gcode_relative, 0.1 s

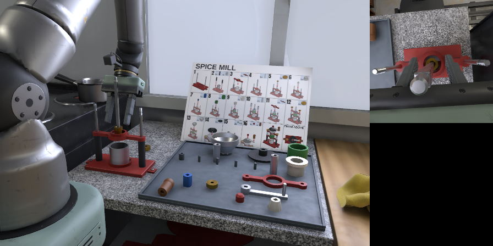R 488 78 146, -46 0 -89, 0 100 0, 48. Camera -289 -352 414, 91 27 -30, 29 -96 1

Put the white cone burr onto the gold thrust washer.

G91 G1 X0.0 Y0.1 Z21.1
